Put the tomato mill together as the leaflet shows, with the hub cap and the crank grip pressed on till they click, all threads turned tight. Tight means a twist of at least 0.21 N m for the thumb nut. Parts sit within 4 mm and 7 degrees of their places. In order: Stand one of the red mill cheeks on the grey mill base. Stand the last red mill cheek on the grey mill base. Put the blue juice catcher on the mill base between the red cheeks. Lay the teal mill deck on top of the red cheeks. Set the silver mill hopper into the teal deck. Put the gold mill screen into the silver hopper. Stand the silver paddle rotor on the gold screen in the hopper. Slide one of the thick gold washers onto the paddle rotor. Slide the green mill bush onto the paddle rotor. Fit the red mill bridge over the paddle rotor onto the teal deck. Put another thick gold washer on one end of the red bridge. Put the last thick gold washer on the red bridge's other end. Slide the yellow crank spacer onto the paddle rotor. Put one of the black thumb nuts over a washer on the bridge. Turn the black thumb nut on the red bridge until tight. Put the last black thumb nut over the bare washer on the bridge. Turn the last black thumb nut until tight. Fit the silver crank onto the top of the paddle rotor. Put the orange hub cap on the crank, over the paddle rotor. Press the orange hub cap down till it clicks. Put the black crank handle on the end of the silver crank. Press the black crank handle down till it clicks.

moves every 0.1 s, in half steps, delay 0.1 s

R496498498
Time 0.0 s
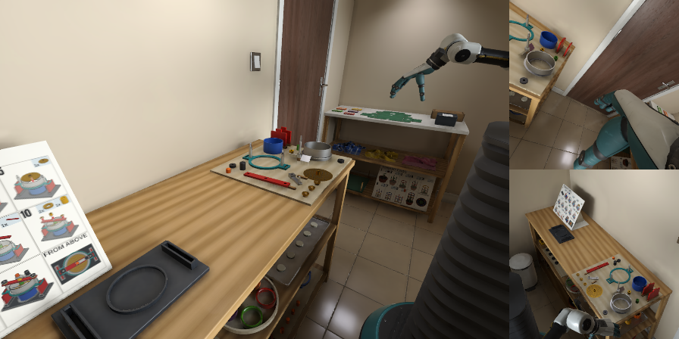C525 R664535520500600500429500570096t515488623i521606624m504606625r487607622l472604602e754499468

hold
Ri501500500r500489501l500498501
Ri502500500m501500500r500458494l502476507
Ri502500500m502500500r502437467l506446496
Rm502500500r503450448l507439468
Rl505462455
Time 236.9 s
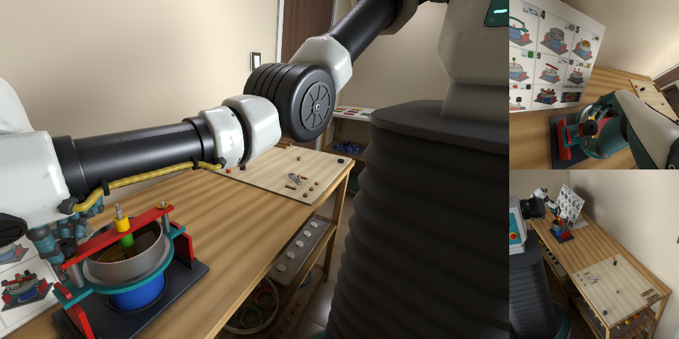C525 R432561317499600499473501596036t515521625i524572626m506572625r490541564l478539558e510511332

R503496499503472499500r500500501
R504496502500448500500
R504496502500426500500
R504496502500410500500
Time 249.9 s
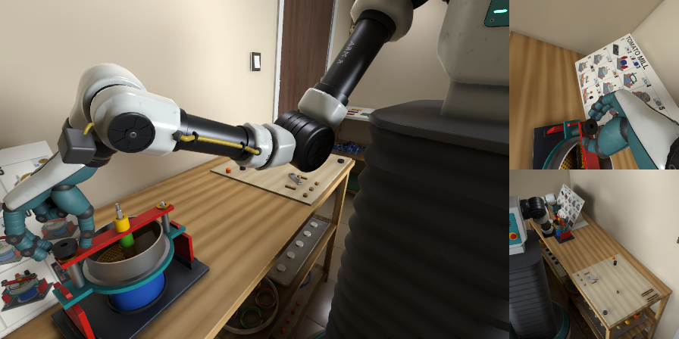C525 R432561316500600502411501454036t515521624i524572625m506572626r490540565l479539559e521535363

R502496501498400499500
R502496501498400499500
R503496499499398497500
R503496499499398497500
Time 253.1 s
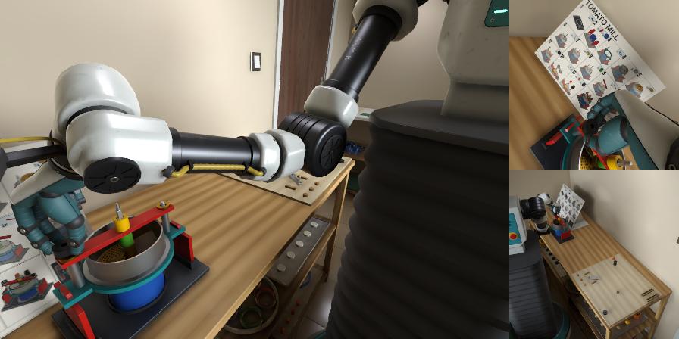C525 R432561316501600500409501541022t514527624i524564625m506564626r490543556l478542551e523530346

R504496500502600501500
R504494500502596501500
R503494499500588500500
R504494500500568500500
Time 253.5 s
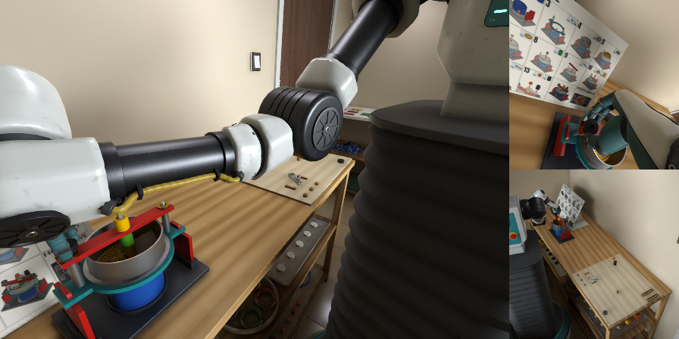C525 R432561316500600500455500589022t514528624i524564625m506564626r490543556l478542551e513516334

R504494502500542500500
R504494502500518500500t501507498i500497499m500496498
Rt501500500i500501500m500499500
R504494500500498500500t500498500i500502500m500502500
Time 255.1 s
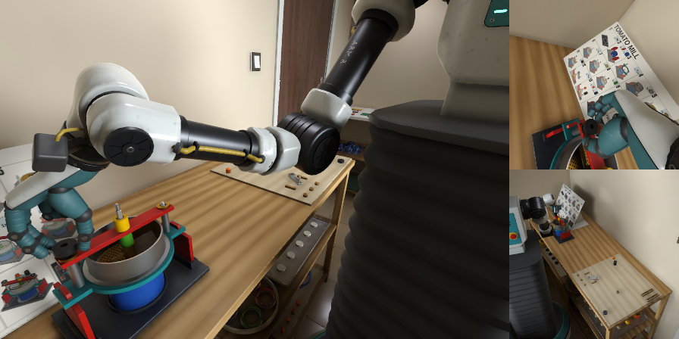C525 R432561316500600501405500470035t515522624i524571625m506572625r490540565l479539559e522535360

R503496499498400499500
R503496499498400499500
R503496499499400497500
R503496499501400498500
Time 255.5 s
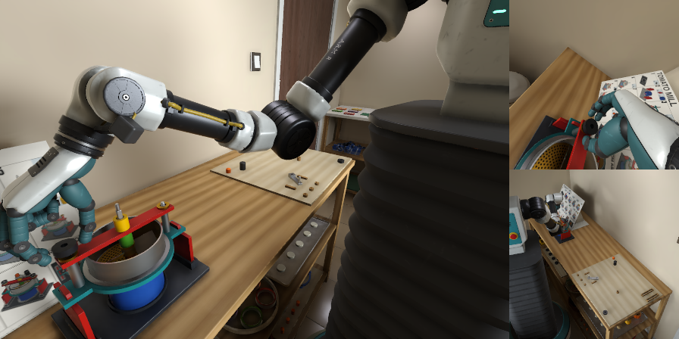C525 R432561316499600501447501415035t515522624i524571625m506572625r490540566l479539560e513530371

R503496499501398498500
R503496499499406497500t500505500i500496500m500496500
R502494501498412499500
R504494502498432499500t500505500i500496500m500496500
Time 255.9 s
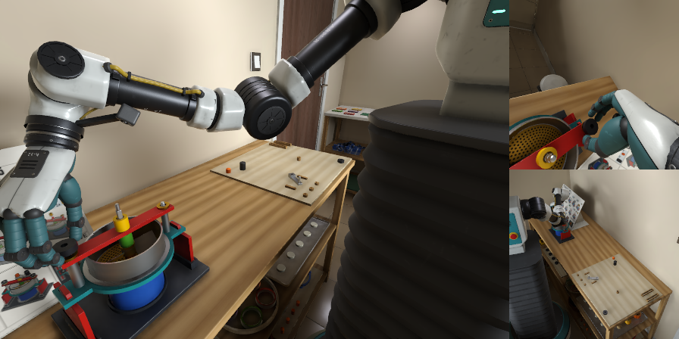C525 R432561316499600501513501401028t515525624i524568625m506569625r490540566l479539560e500518366

R504494500500458500500t500504500i500496500m500496500
R504496500500480500500t500499500i500496500m500496500
R504496500i500496500m500495500
Rt500503499i499500500m501500500
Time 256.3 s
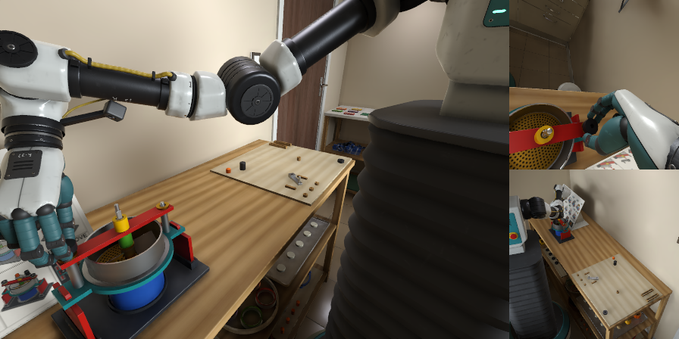C525 R432561316499600500533500405025t515525625i524565625m506564625r490540566l479539560e497512362

Rt500511498i499498499m500499499r500501499l500500499
Rt501516496i499496498m500497498r500500497l501500497
R503496499500504500500t501516496i499494498m500494497
R504496500500510500500r500500497l501501497
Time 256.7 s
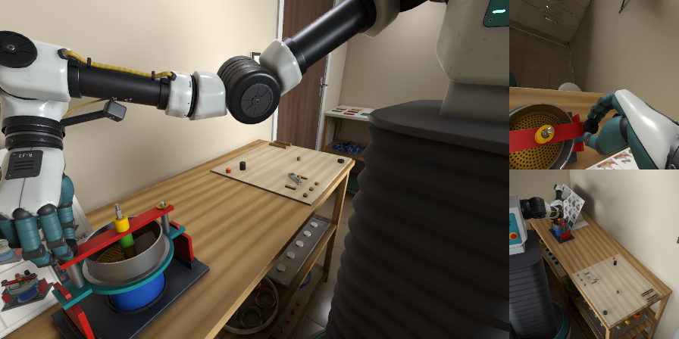C525 R432561316500600500531500405022t515528624i523565625m506565625r490540563l479539557e497512362

R504496500500528500500r500500497l501500497
R504496502500554500500r500500497
R504496502500576500500m499493498r500500497l500500498
R504496500501590503500
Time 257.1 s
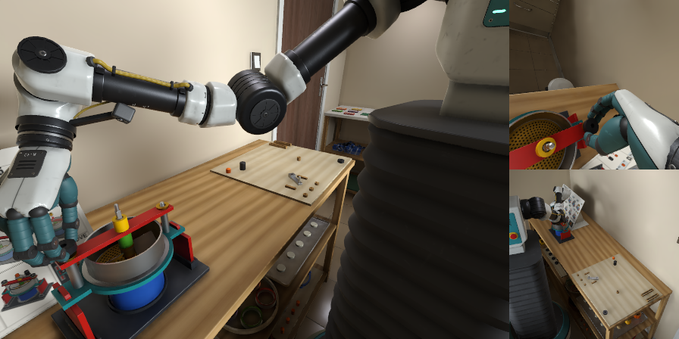C525 R432561316500600500497500400022t515528624i523565625m507566625r490540560l479539554e503522369

R503496499501598503500r500501497l500501498
R501496498499600502500
R501496498498600499500
R503496499500600500500r499501499l500501499
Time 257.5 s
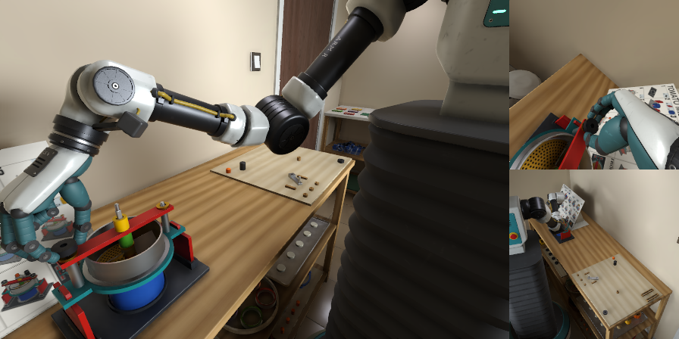C525 R432561316500600500434500425022t515528624i523565625m506565625r491541557l479540552e515532370

R502496501502602501500
R502496501502602501500
R502496501502600501500r500502499l500501499
R503496499502600501500
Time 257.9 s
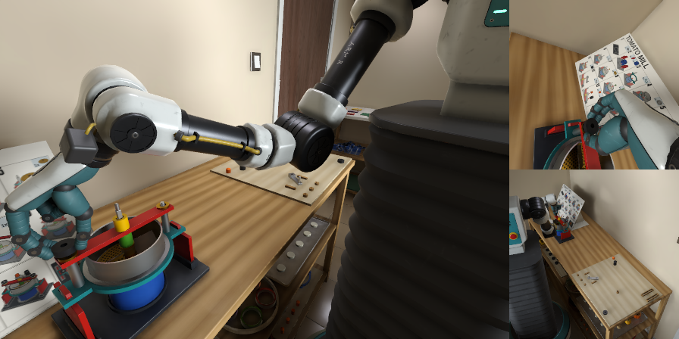C525 R432561316501600500401501488022t515528624i523565625m506566625r490542556l478541551e523535357

R502496501502602501500
R502496501502602501500
R502496501502600501500
R502496501500600500500
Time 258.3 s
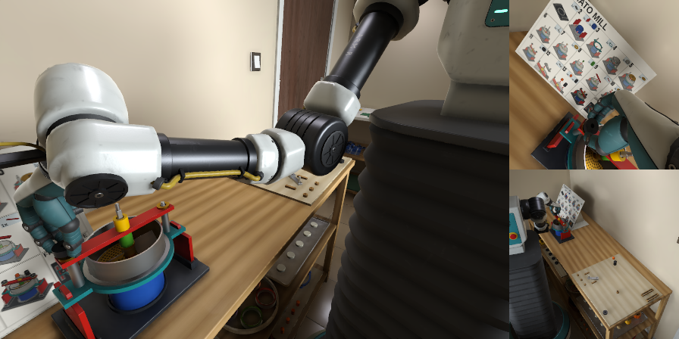C525 R432562316501600500423501563022t515528624i523565625m506565625r490543556l478542551e521528342

R504494502500596500500
R504494502500588500500
R504494502502568501500
R504494502502542501500
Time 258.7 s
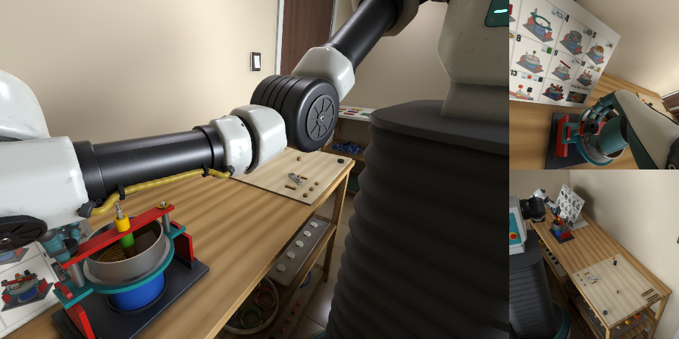C525 R432562316501600500465500594022t515528624i523565625m506565625r490543556l478542551e511513332

R504494502500520500500t501507499i500497500m500496499
Rt501500500i501500500m500499500
R504496502500496500500t500498500i500502500m500502500
R504496500500490500500t500496500i499505500m500504500
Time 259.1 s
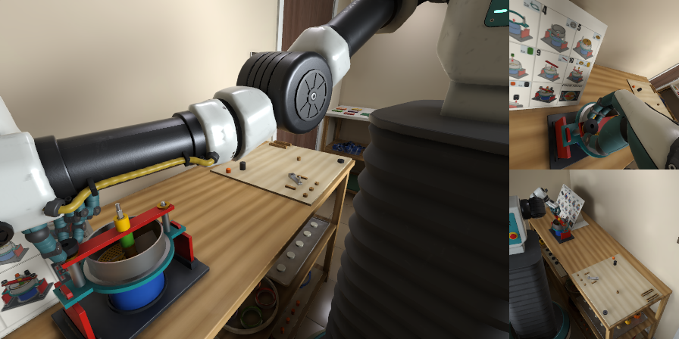C525 R432561317501600500471500596026t515525625i524566625m506567625r490543556l478542551e509510331

R503496499500474500500t500497500i499505500m500505500
R503496499500448500500i500503500
R504498500500424500500t500498500r500499502l500499501
R504498500500410500500i500501500m500501500r500498504l500498504
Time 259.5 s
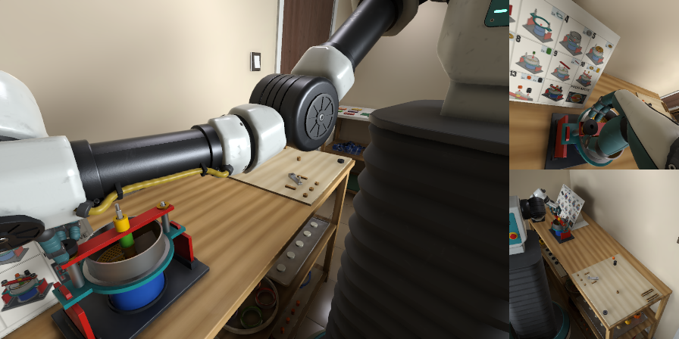C525 R432561316501600500442501582033t514523625i523570625m506571626r490543556l478542551e516520336

R502496501499402502500i500501500r500499503l500499503
R502496501500400500500i500501500r500499506l501499505
R502496501500400500500r500499505
R503498499500398500500r500499505l500500503
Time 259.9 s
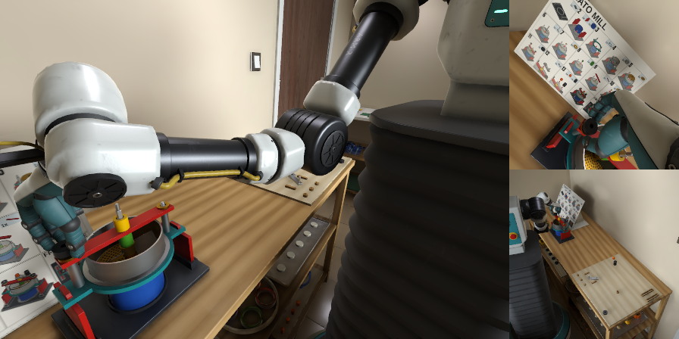C525 R432561317501600501403501524034t514522625i523571625m506571626r490541563l479540556e523532349

R503498499500400500500r500500502l500500502
R503496499500400500500r500500502l500500502
R503496499498400499500
R503496499498400499500
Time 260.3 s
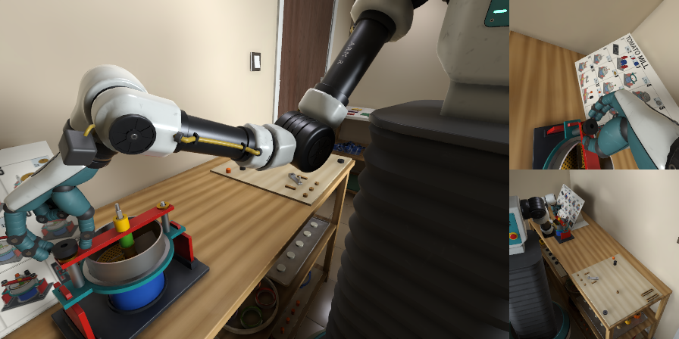C525 R432562316500600501411501454034t514522625i523571625m506572626r490540566l478540559e521535364

R502496501498400499500l501499501
R502496501500400500500
R503496499501400498500
R503496499499400497500
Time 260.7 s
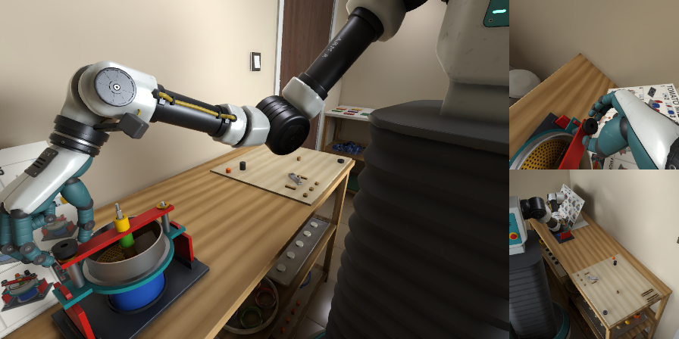C525 R432562316499600502463501407034t514522625i523571625m506572626r490540566l479539560e510528372

R503496499499404497500t501506500i500496500m500495500
R502496501499412497500
R503494499499430497500i500496500m500494500
R504494500500458500500t500505500i500496500m500494500
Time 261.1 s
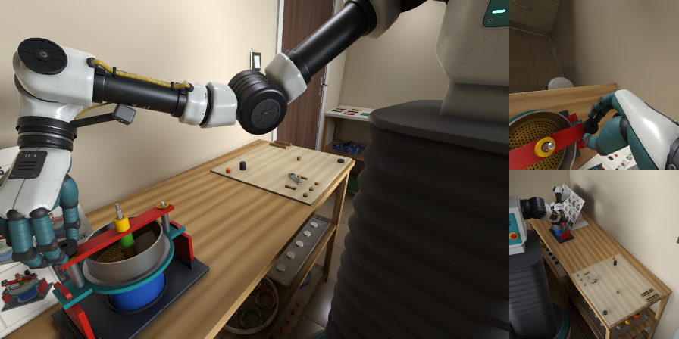C525 R432562316500600500527500404025t516527625i523567625m506566626r490540566l479539560e498515364

R507494499500480500500t499500500i500495500m500494500
Ri500495500m500500499
R504496502500498500500t500506498i500500499m500498498
Rt500514497i500499499m500496498r500500498l500501498
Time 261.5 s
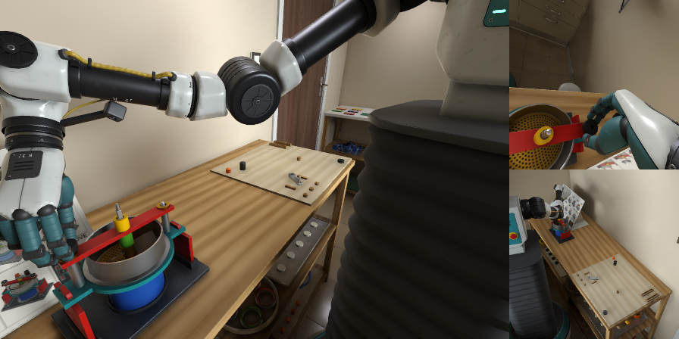C525 R432562316500600500532500405024t516526625i524564625m506565625r490540566l479539560e497512362

Rt501514497i500498499m500494498r500500497l501500497
R503494499500504500500t500512497r500500497l501500497
R503494499500510500500t500510497i499496499m500493498r500500497l501500497
R504496500500528500500r500500497
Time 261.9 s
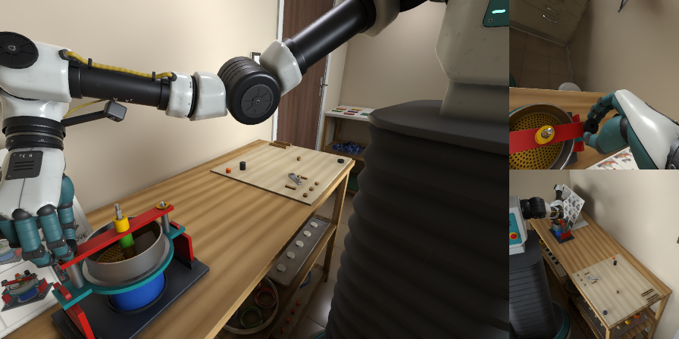C525 R432562316500600500529500404022t515528624i524565625m506565626r490540563l480539556e497513362

R504496500502554501500r500500497l500500498
R504496502501576503500r500500497l500500498
R502496501499590502500
R502496501499596502500t501511498r500501497l500501498
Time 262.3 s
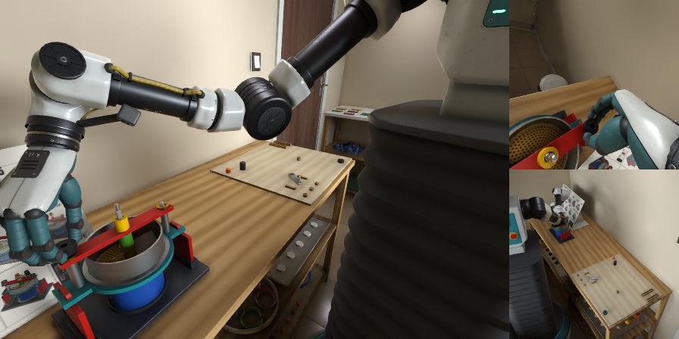C525 R432562316499600501481501402022t515528624i524565625m506565626r491540559l479539554e506525371

R503496499500602500500
R503496497500600500500
R503496499500602500500t501512497r499501499l500501499
R502496501500600500500t502513496i499496499m500492497
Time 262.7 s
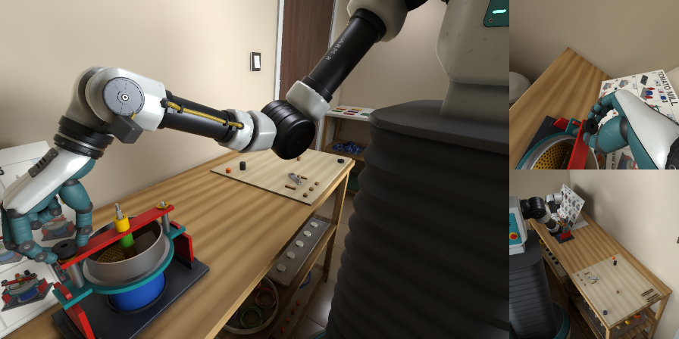C525 R432562316500600500421501438022t516528625i524565625m506565626r490541557l479541552e518534368

R502496501502602501500t502515496i499495499r499501499l500501499
R502496501502602501500m500491497r500501499
R503496499502602501500
R503496499502600501500r500501499
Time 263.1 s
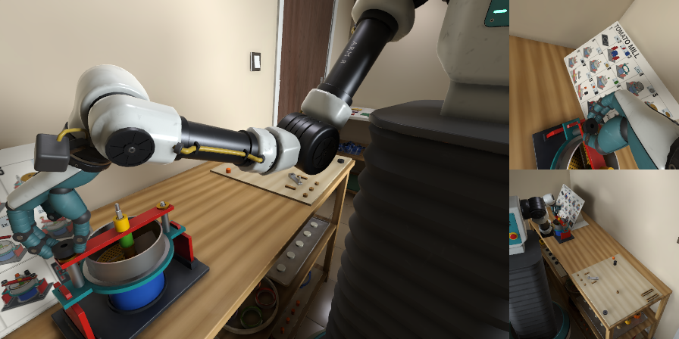C525 R432562316500600500401500515022t516528625i523565625m507565626r490542556l478542551e524534353

R503496499502600501500
R504496502503602499500
R504496502501602498500
R502494501500596500500
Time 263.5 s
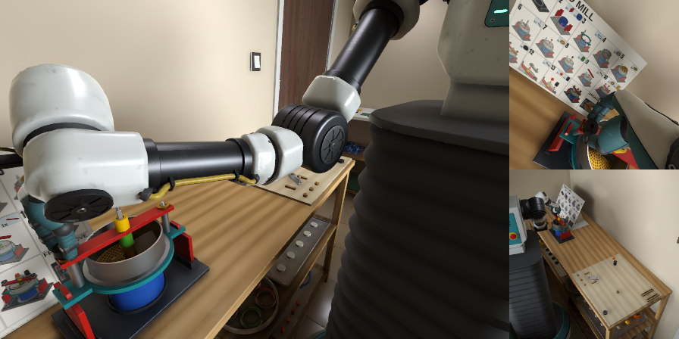C525 R432562316501600500436501577022t516528625i523565625m507565626r490543556l478542551e519524339

R503494499500588500500t500511497i500497499m499494497r500501500
R504494500500566500500
R504494502500542500500m499493497
R504494502500520500500t501506499i500498500m500496499
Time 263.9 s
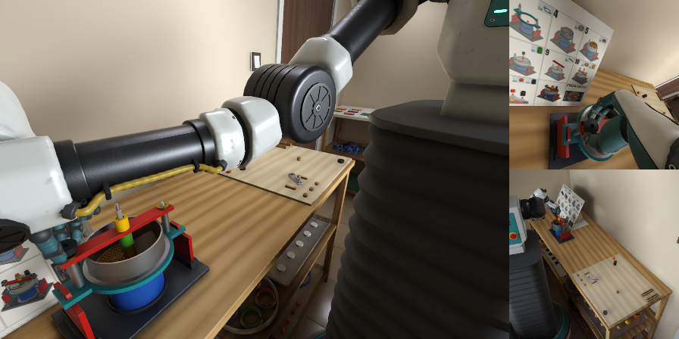C525 R432562316501600500472500596022t516528625i524565625m506565625r490543556l478542551e510511332

Rt501500500i499500500m501500500r500499500
R504494502500496500500t501498500i500502500m501502500
R504496502500490500500t500496500i500504500m500504500
R503496499500474500500t500494500i500507500m500507500r500499502l500499501
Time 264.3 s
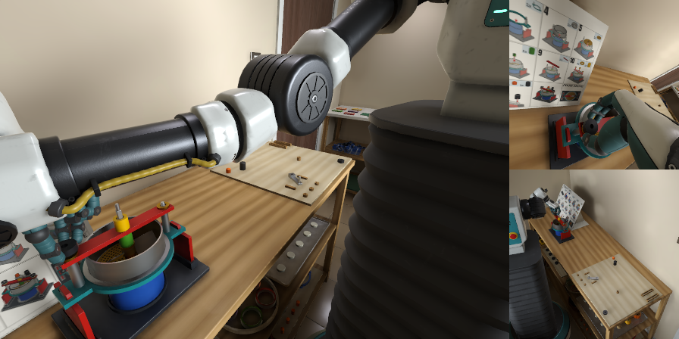C525 R432562317501600500470500595027t516525625i524567625m507567626r490542556l478542551e510511332

R503496499500448500500t499496500i500505500m500505500r500499504l501497503
R504498500500424500500i500502500l500498505
R504498502500410500500t499500499r500499506l500499503
R502496501500402500500r500499505l500500502
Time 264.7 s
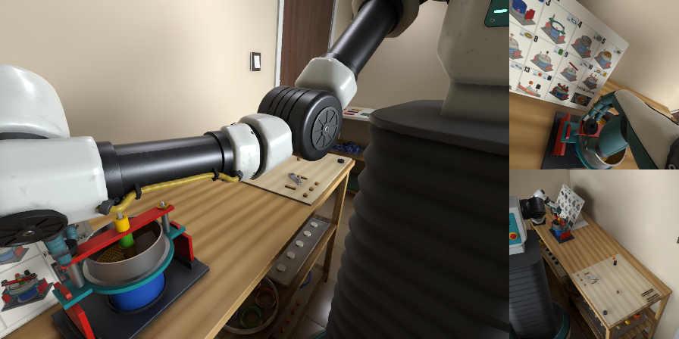C525 R432562316501600500429501571036t515521625i524572625m507572626r490541561l478539555e519524339

R502496501500400500500t500501500r500499505l501500502
R502496501500400500500r500500502
R503498499499400502500r500500502l500500502
R503498499499400502500l500500502
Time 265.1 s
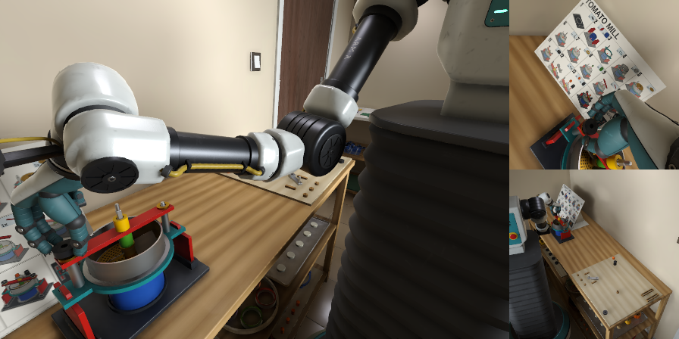C525 R432562316501600500400501506035t515522625i524571625m507572626r490540565l479539557e524534353

R503496499500400500500
R503496499500400500500
R503496499500400500500l500500501
R503496499500400500500
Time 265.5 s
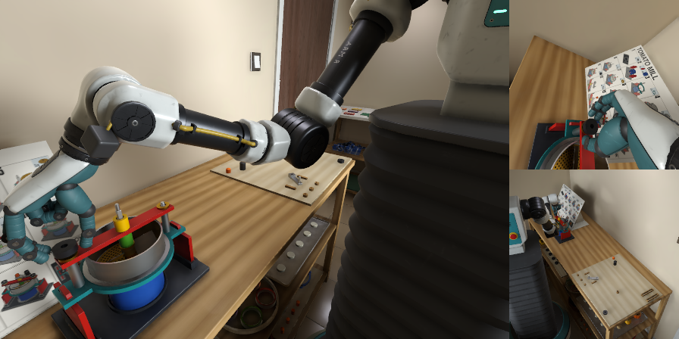C525 R432562316499600501427500432035t515522625i524571625m507572626r490540566l479539559e518534367

R503496499499400497500
R502496501499400497500
R502496501499398497500
R503496499499404497500t500506500i500496500m500494500
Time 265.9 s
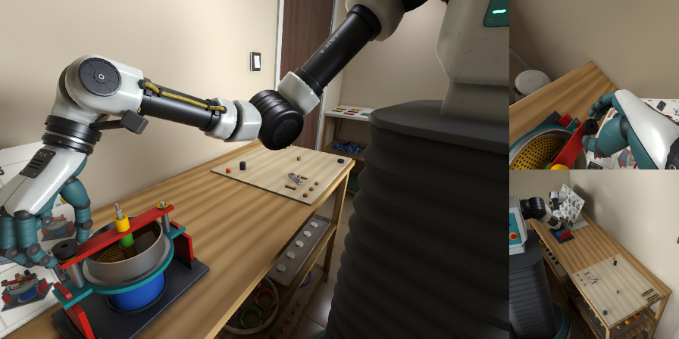C525 R432562316499600501481501402035t515522625i524571625m507572626r490540566l478539560e506525371

R503496499498412499500
R504494500500434500500t500506500i500495500m500494500
R504494500500458500500t499500500i500495500m500494500
R504494500500480500500i500495500m500499499
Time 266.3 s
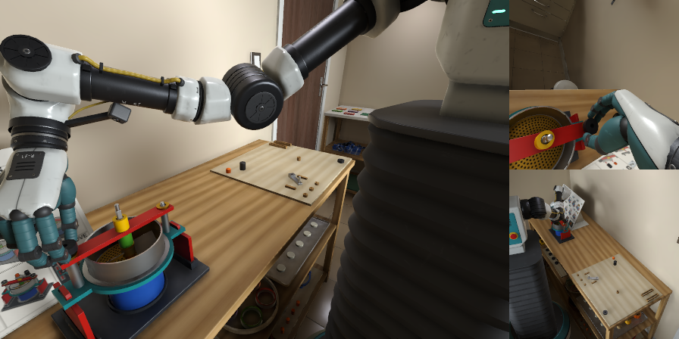C525 R432562316500600500531500405025t516525625i524565625m507565626r490540566l478539560e497514363

R504494502500492500500i500495500
R504496502t500506499i500499500m499497499
Rt500512498i499498499m499494499r500500498l501500498
Ri499497499r500500497
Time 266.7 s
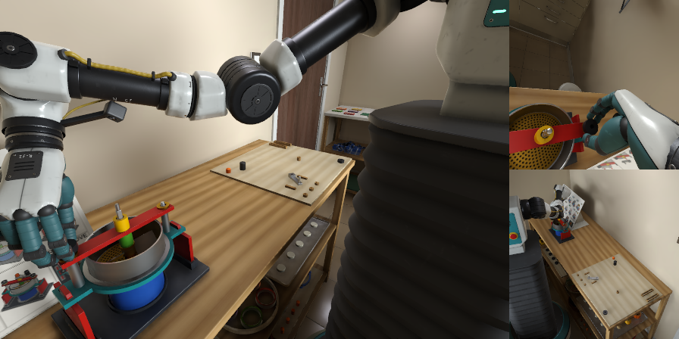C525 R432562316500600500532500405023t516527625i524565626m506564626r490540566l479539559e497512362

R503496499500504500500t500512497i499495498m500494498l501500497
R503496499500510500500m500493498r500500497
R504496502500528500500r500500497l501500497
R504496502502554501500t501512497r500500497
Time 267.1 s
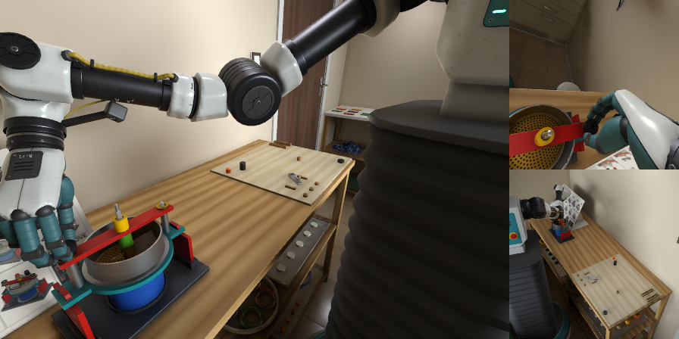C525 R432562316500600500519500402022t515527625i524564625m506565626r491540562l480539555e498515364

R504496502502576501500m500493497r500500497l500500498
R502496501499590502500r500500497l500500498
R502496501499598502500m500492497
R503496499499602502500t501513496r499501498l500501498
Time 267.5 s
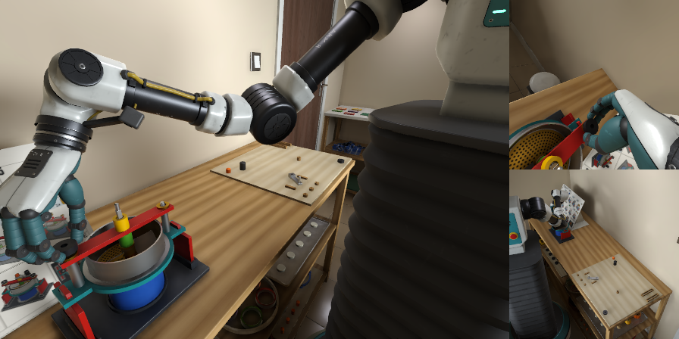C525 R432562317500600501464501407022t515527625i524564625m507564625r491540559l479539553e509528372

R503496497500600500500t501514496i499494499
R503496499500602500500m499491497r500501498
R502496501500600500500t502515496i499494498r500501499l500501499
R502496501502600501500
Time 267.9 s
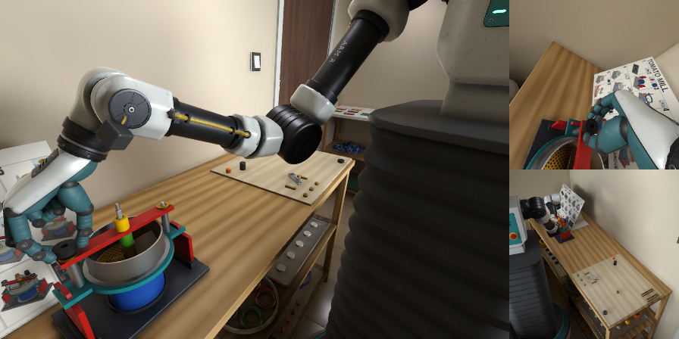C525 R432562316500600500411500454022t515527625i524564625m506564626r490541557l479540552e521535364

R502496501502600501500r500501499
R503496499502602501500
R504496500502602501500
R504496502502602501500t501515496r499502499l500501500
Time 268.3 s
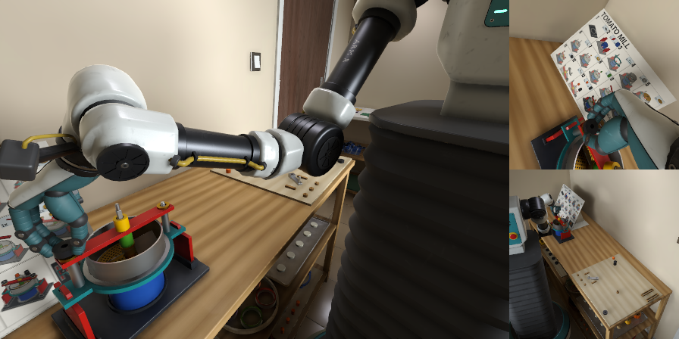C525 R432562316500600500403500524022t516527625i524564625m506564626r490542556l479541551e524533349

R504496502500600500500
R503496499501600498500
R503494499501596498500
R504496500502588501500
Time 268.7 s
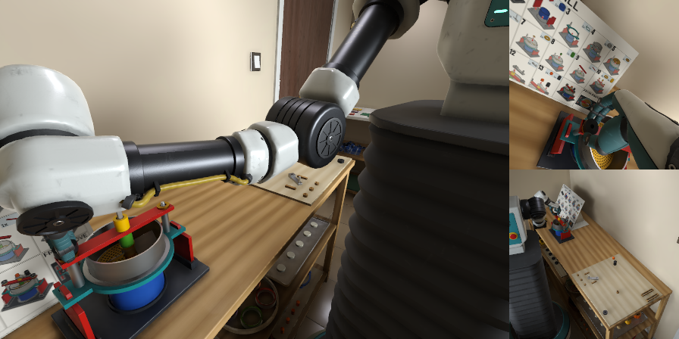C525 R432562316501600500448501586022t516527625i524564625m506564626r490543556l478542551e516520336

R504494500502568501500
R504494502500542500500
R504494502500520500500t500508498i500497499m500495498
Rt501500500i500499500m500499500
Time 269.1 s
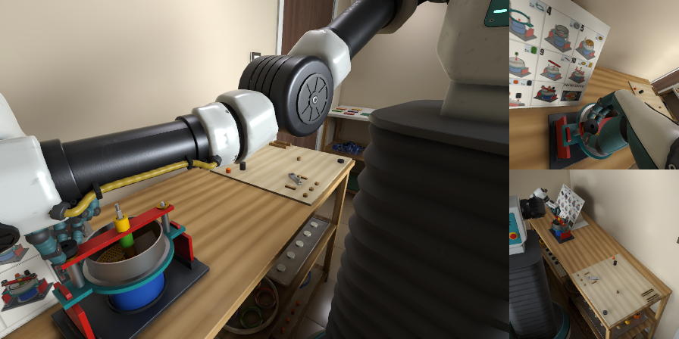C525 R432562316501600500473500596022t516527625i524564625m506564626r490543556l478542551e509509331

R504494500500496500500t500498500i500502500m500502500
R504496500498490499500t500496500i500504500m500504500
R503496499498474499500t500495500i500507500m500508500r500499502l500499501
R502496501500448500500i500507500r501496503l500500503
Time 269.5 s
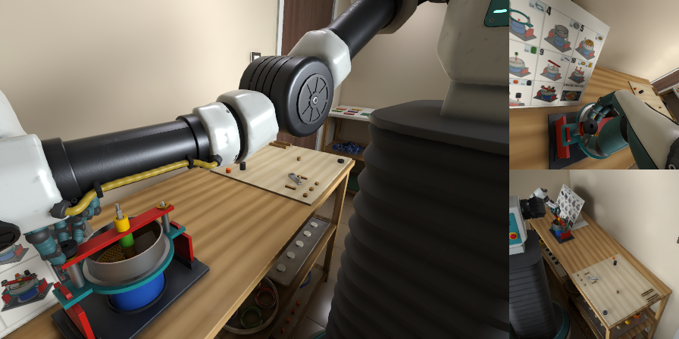C525 R432562316501600500461501592033t516522625i524570625m506570626r490542557l478541552e511512332

R504498502499424502500t500498499i500503500m500503499r500499505l500499504
R504498502499408502500i500501500r500499503l501497504
R502496501500402500500t499501500r500501505l501498505
R503496499502400501500
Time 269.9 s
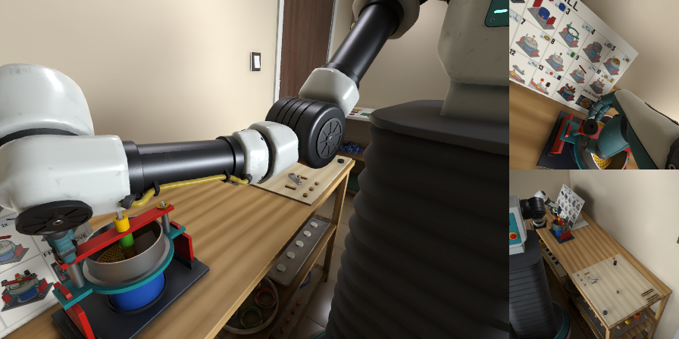C525 R432562316501600500417501556036t516521624i524572625m506572625r490541561l478539556e521528342

R503496499500400500500r500501503
R503498499500400500500r500500502l500500502
R502496501500400500500
R502498501500400500500r500499501
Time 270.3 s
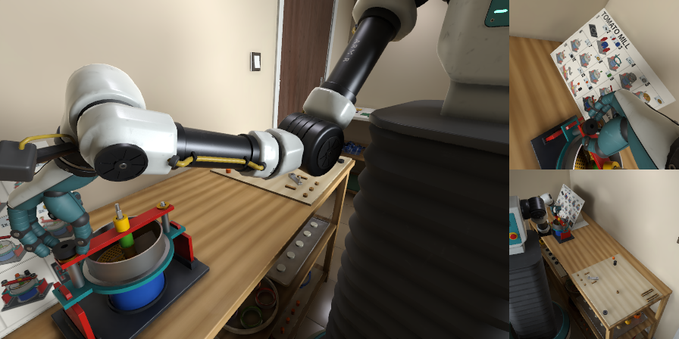C525 R432562316501600501401501488035t515522625i524572625m506572625r490541565l478539560e523535356

R502496501500400500500r500499501
R503496499498400499500
R503496499498400499500
R503496499498400499500
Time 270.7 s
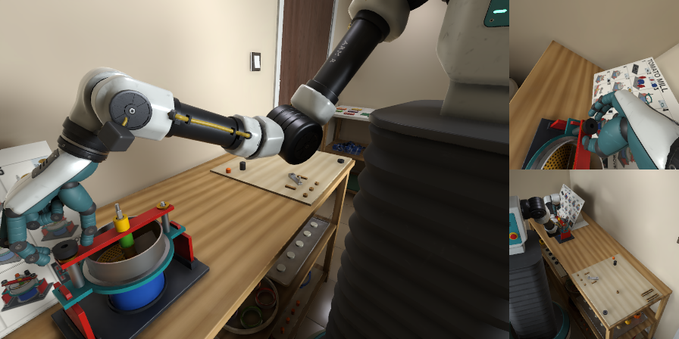C525 R432562316499600501440500420035t515522625i524572625m506572625r490540566l478539560e516533370

R503496499499400497500
R503496499499400497500
R503496499499404497500t500506500i500496501m500496501
R502496501500414500500
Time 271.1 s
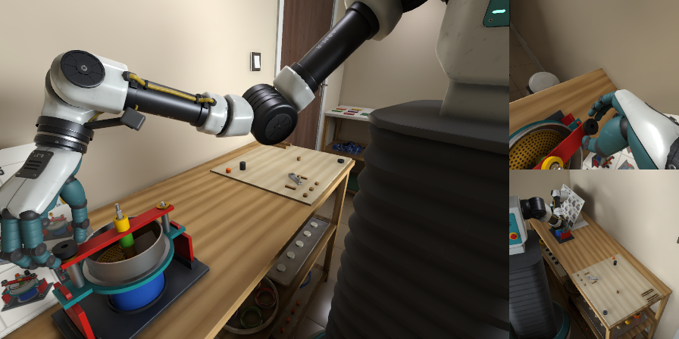C525 R432562316499600501497501400033t515523625i524571625m506571625r490540566l478539560e503522369

R503494499500432500500t500505500i500495500m500495500
R504494500500458500500t500505500i500493500m500494500
R506494501500480500500t500500499i500493500m500494500
R504494502500492500500i500496500m500499500
